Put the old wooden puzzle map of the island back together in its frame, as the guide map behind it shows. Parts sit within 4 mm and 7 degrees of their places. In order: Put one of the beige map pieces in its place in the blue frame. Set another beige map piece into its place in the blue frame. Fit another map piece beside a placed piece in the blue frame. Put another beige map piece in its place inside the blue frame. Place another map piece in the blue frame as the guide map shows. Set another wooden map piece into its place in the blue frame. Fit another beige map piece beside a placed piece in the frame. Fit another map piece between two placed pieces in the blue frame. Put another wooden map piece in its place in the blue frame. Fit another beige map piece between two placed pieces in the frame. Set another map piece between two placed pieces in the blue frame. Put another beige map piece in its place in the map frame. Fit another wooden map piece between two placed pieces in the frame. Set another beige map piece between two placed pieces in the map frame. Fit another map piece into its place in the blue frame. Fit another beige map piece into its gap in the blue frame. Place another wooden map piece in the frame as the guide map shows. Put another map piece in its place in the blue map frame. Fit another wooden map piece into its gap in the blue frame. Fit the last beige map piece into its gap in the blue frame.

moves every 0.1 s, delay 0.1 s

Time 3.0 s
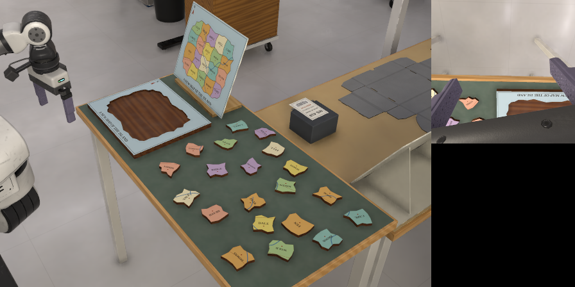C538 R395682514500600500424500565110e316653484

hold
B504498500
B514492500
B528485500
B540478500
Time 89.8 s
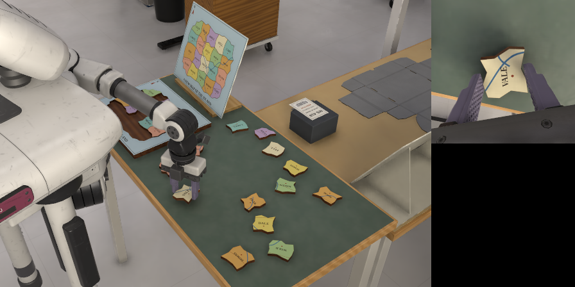C538 R477736495499600501590501456051e399662536

R488480527500516500500
R482485540500523500500
R478490550500529500500
R475495556500533500500e460526486
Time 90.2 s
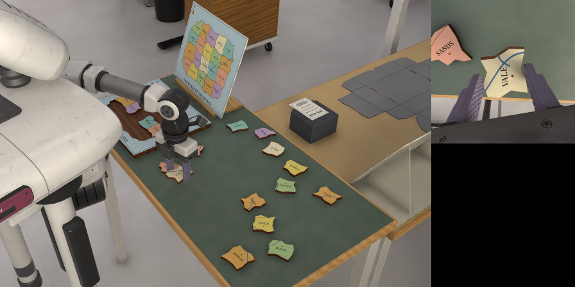C538 R471729508500600500574500433051e386663531

R474499559500535500500
R473501560501535500500
R473501560501535500500
R473501560501536500500
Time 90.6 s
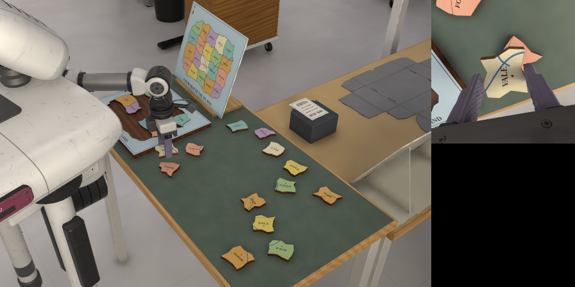C538 R459728533500600500533500406051e371674526

R474501560501536500500
R474500561501536501500
R474500561501536501500
R474500560501536501500
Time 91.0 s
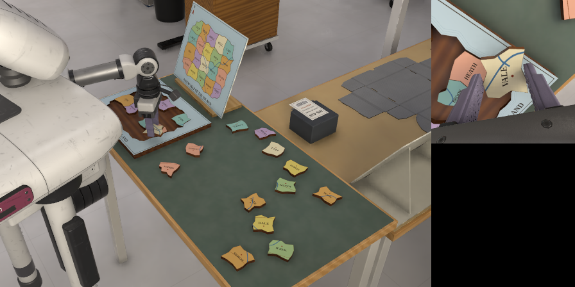C538 R448728558500600499481499402051e366679523

R474501558501535500500
R477501553501531500500
R481501546501527501500
R487502534502520501500
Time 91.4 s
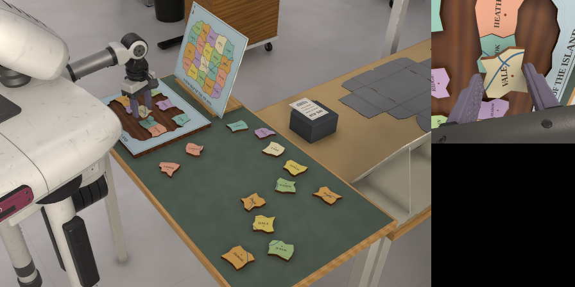C538 R437728581500600499438499421051e368681525

R492505521502513500500
R497508511501506500500
R500510504
R501512501
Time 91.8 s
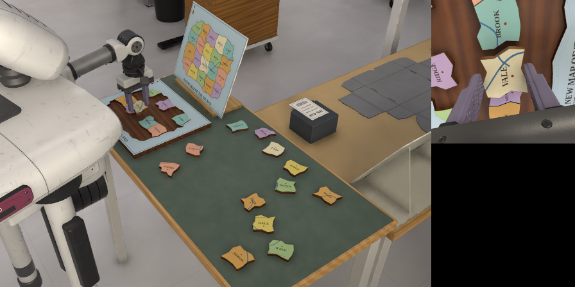C538 R434731589500600500426500432051e371682526

R501512500
R500509500
R500506500
R500503500
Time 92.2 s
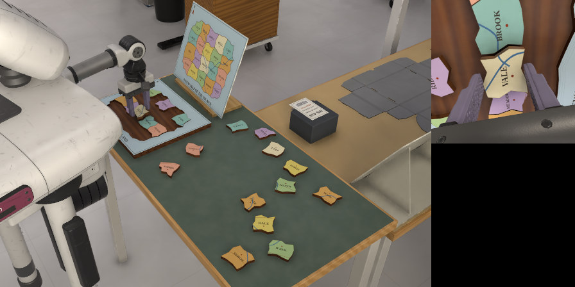C538 R434735589500600500427500432051e371684527

hold
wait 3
R500501500
R500502500
R500504500
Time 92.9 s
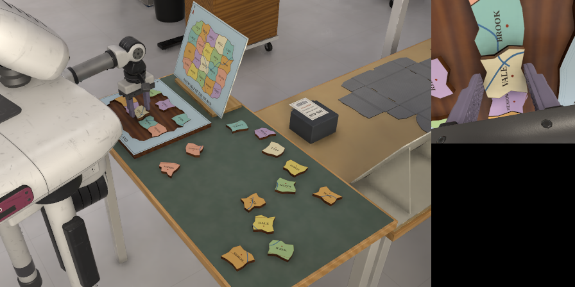C538 R434736589500600500427500432051e371685527

R500505500
R500505500
R500504500
R500503500
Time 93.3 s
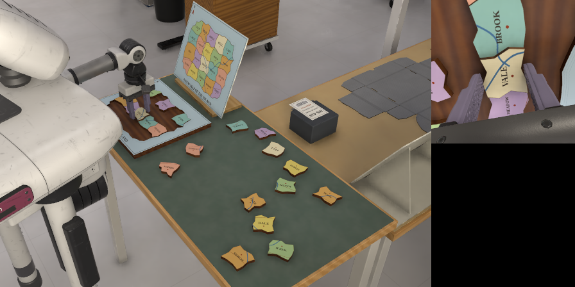C538 R434738589500600500427500432051e371686526

R500503500
hold
R500501500
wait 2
R500500500500499500510
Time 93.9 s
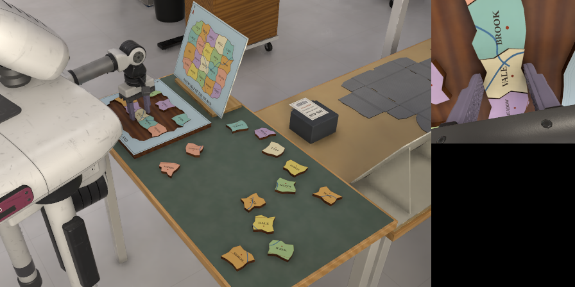C538 R434739589500600500427500432051e371686526

R500500500500499500507
hold
hold
hold
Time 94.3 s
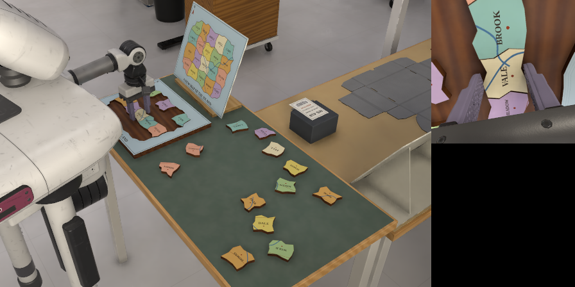C538 R434739589500600500427500431052e371686526

hold
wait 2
R500496500
R500492500
R502487498500501500500
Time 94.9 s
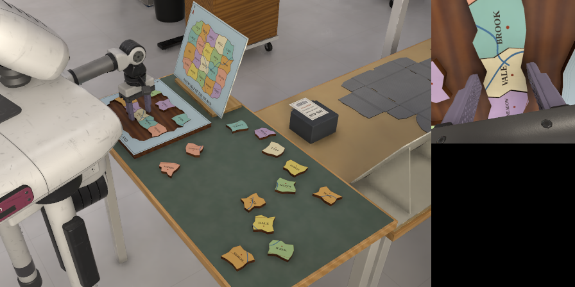C538 R434738589500600500427500431058e371686526

R504484494500502500500
R508483485500504501500
R513485475500507501514
R520491463500511500500e496500497
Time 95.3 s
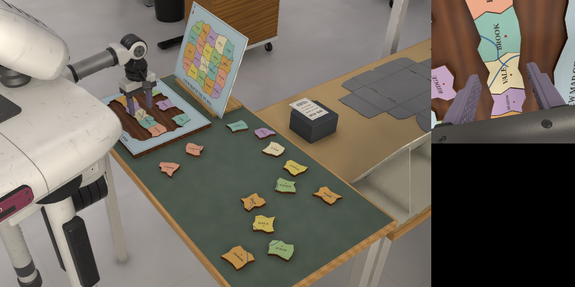C538 R436731585499600500424499435058e370683526

R526496453500513500500
R529499447499514500500
R530499445499515500500
R530501444499516500500
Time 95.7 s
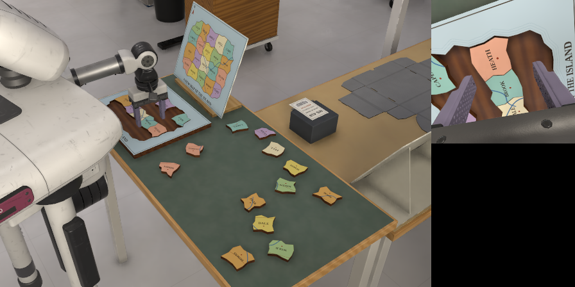C538 R448729565499600501413499451072e369682525

R531501444499516500500
R531500443499516499500
R531500443499516499500
R531500444499515500500
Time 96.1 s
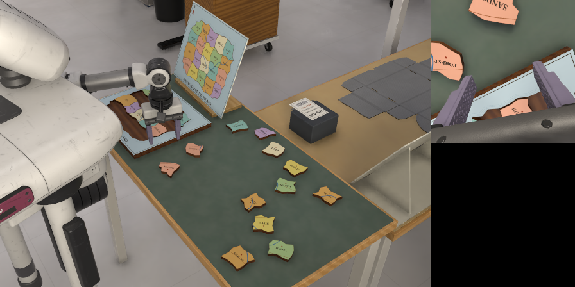C538 R460729541500600501404500472072e372682527

R531500444499515500500
R531500444500516500500
R531500444500516500500e542500520
R531500444499516500500e549497519
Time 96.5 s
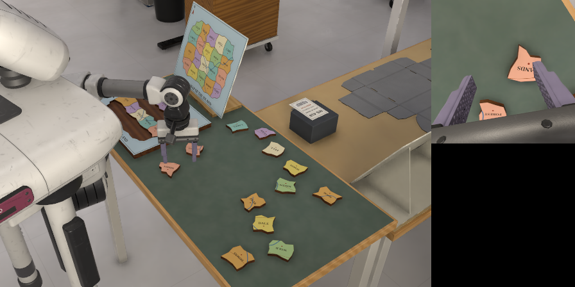C538 R473729518499600501400499495072e384680534

R531501444499515500500e555494517
R530500444499515500500e560494514
R530500444499516499500
R531500444499516499500
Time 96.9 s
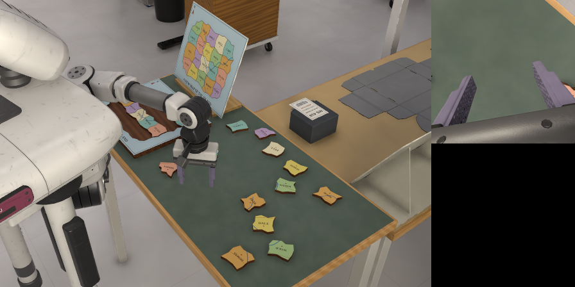C538 R486729494499600501402499518072e408678541

R531500444500515500500
R531500444500515500500
R530500444499516500500
R529502446499515500500
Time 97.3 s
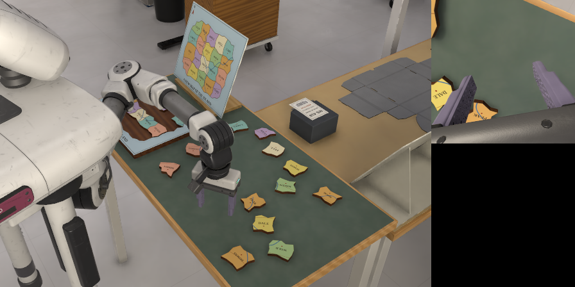C538 R500729470499600501408499540072e439674540

R528506448500514499500
R525509455500513499500
R520511464499511500500
R514512476499507500500
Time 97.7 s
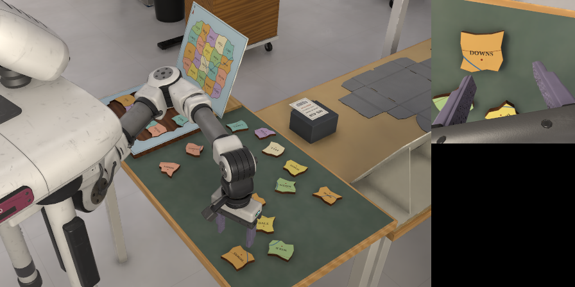C538 R511732449499600501418499558072e467673529

R508512487
R503510495500501499500
R501506499
R500503500
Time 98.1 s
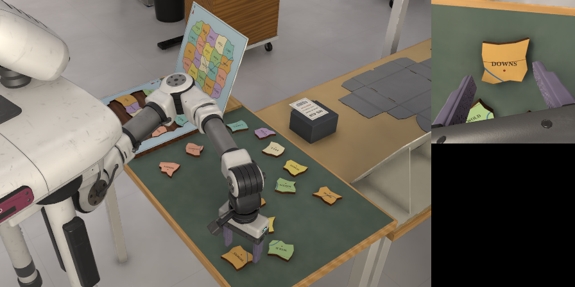C538 R514737444500600501421500561072e475675525

hold
hold
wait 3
R500501500
R500503500
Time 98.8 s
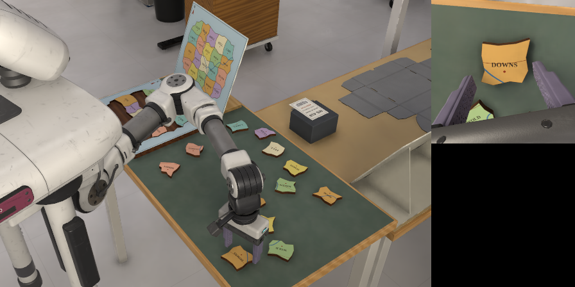C538 R514737444500600501421500561072e475675525

R500505500
R500505500
R500505500
R500504499
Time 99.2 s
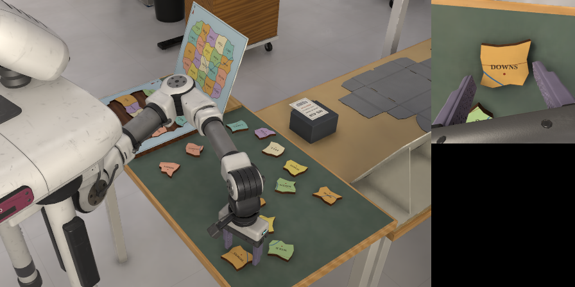C538 R514739444500600501421500561072e475676525

R500504499
hold
hold
R500500501500499500482
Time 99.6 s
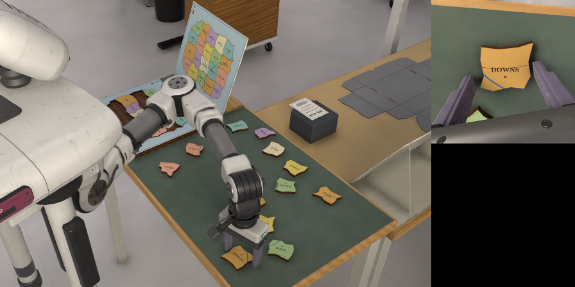C538 R514740444500600501421500561072e475677525

hold
R500500500500500500500
hold
hold
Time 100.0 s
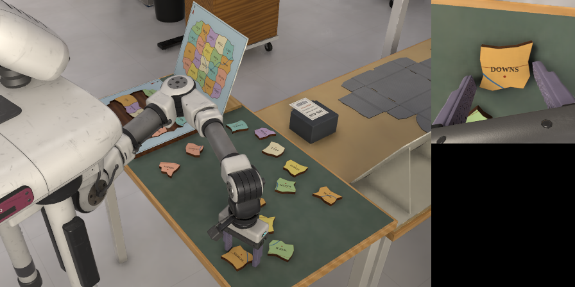C538 R514740444500600501421500561068e475677525

hold
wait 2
R500496500
R500491500
R499484502500499500500
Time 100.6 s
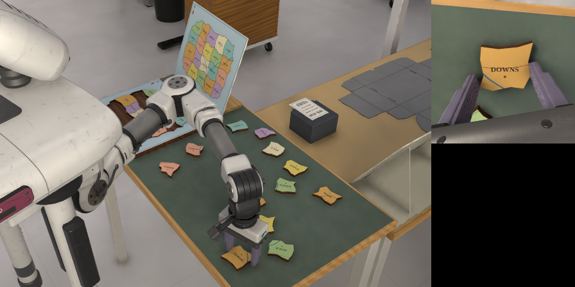C538 R514740444500600501421500561063e475677525

R497480505500496500500
R491478514500490500500
R484479523500484500500
R477484534500476500500e457494523
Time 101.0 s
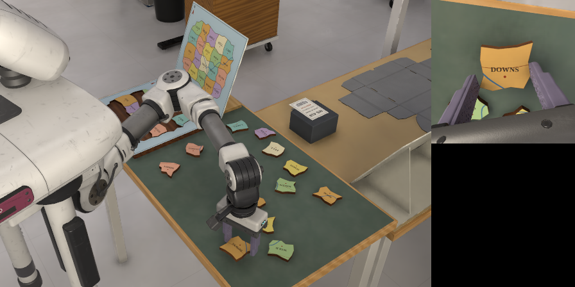C538 R512732447500600501417500555063e471673526

R471490543500470501500
R468496548500467501500
R466499550500465500500
R465500551500464500500
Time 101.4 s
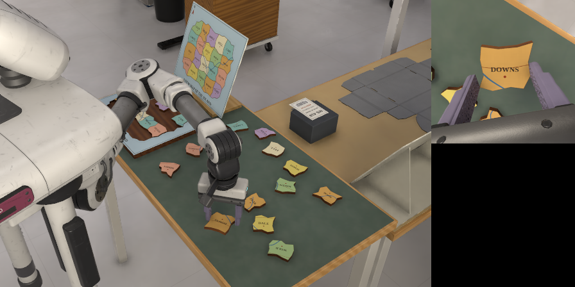C538 R501727464500600500401500517063e448670537

R465500551500464501500
R466500551500464501500
R466500551501464501500
R466500551501465501500
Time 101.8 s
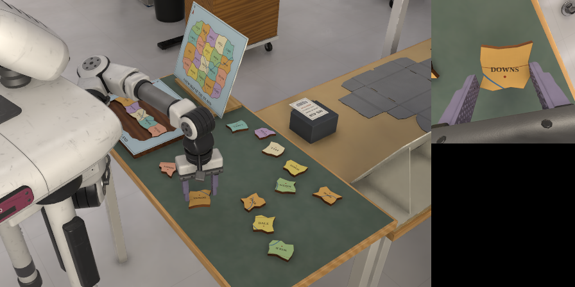C538 R486727485500600500407500464063e415671541

R466500551501465500500
R466500551500464500500
R466500551500464500500
R466500551500464500500
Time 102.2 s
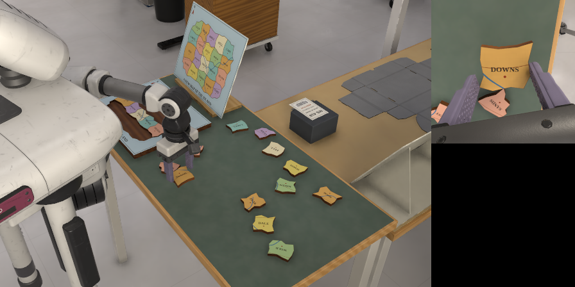C538 R471727507500600500438500422063e385672533

R466500551501464501500
R466500551501465501500e467501477
R466500551501465500500e474502479
R466500551500464500500e477501481
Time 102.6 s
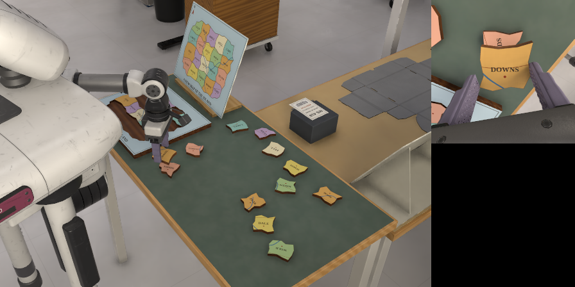C538 R457727529499600500486500401063e367672522

R465500551500464500500
R466500551501465501500
R467500550501466501500
R470499545501469500500
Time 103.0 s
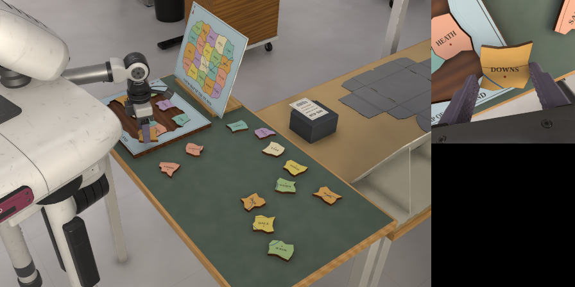C538 R442727550499600499538500408063e360672515

R474500538500473500500
R482502528501481500500
R490505517501488501500
R495508508
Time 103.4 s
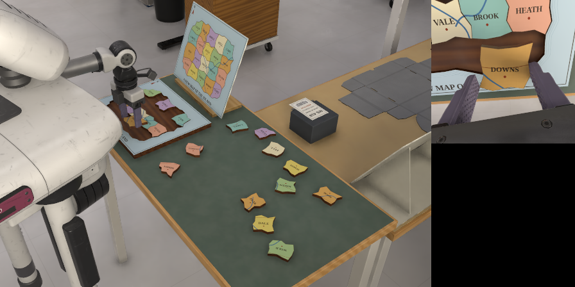C538 R431728567500600499571500429063e358671514

R499510503500498500500
R500512501
R500512500
R501509499
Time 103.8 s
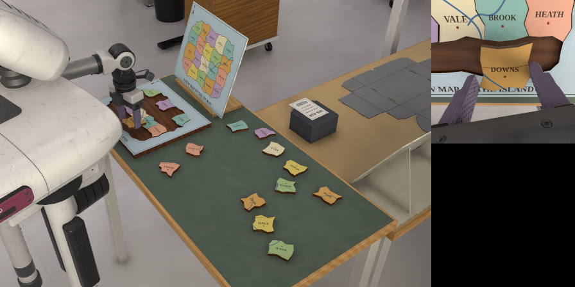C538 R429732569499600499575500434063e359673515

R501506500
R500503500
hold
hold
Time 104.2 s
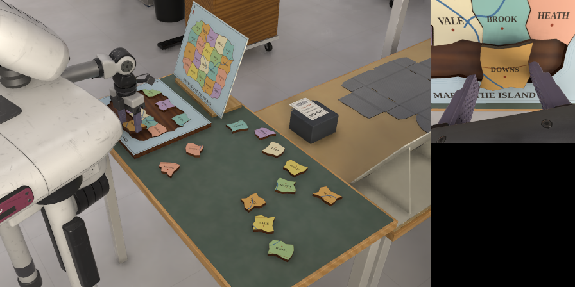C538 R429735569499600499575500433063e358674515

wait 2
R500501500
R500502500
R500504500500499500500
R500505500
